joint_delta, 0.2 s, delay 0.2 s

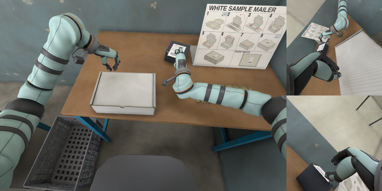R joints 58 46 -72 98 -14 -82 131, 636 -149 913, 84 -3 -55, 55 -2 84, 31, tips 13 17 104, 18 61 105, 4 61 105. L joints 51 37 -16 101 107 -114 17, 513 147 954, -2 5 -100, -39 92 5, 4, tips 13 -31 105, 18 -48 105, 4 -48 106. Torso joints 227. Base. Head 2 50. Camera 144 2 1336, 53 2 -85, 3 -100 0

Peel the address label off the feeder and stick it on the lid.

R505447467368409539579486t500506500i500492500m500492500 L501501500501501500501500t500500500i500500500m500500500 B500500500
